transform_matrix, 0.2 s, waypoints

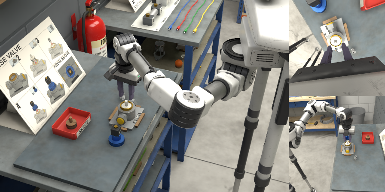R 638 8 1007, 0 0 -100, 92 -40 0, 32. Base. Camera 480 1257 1997, 6 -78 -62, -100 -7 0
matrix: 0.398 0.917 0.001 0.638 0.917 -0.398 -0.001 0.008 -0.001 0.001 -1.000 1.007; gripper: 0.032
base: 0.000 0.000 0.000

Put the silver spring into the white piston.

matrix: 0.399 0.917 -0.003 0.651 0.917 -0.399 -0.001 -0.037 -0.002 -0.002 -1.000 1.021; gripper: 0.042
